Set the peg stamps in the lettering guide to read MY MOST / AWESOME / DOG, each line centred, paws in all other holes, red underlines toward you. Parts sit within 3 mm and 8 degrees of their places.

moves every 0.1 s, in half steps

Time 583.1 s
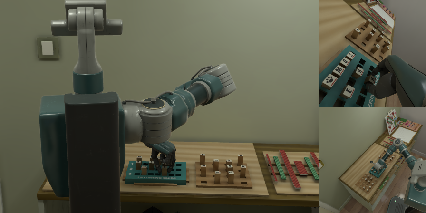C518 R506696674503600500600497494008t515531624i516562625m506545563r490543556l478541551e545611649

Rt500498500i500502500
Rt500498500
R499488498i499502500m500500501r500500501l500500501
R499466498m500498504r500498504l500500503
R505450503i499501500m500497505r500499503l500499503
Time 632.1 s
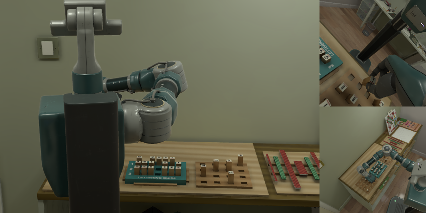C518 R449678672499600499528500404005t515532624i516559625m506544566r490541558l479541553e509611663

R538496522500412498500e471464499
R541500525500410498500m500500497r499501498l500501499e472452497
R543500525500410498500e481446493
R545500526500412498500e500458492
R545498526500412500500
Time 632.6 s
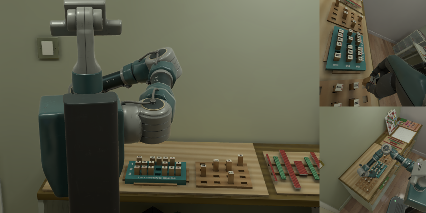C518 R459678679500600499586499450005t515532624i516559625m506545563r490542556l478542551e504601662

R545500526500410500500
R543500525500410500500
R543498525502410499500
R543498525500412498500
R543498525500412500500
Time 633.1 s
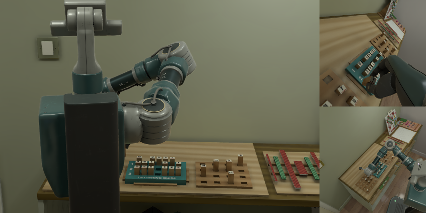C518 R471678686501600499597499524005t515532624i516559625m506544563r490542556l478542551e516596659

R543500525500412500500
R544498523502410500500
R544498523502410500500e609512451
R544498523502410500500e620534442
R543502525502416500500e613544436
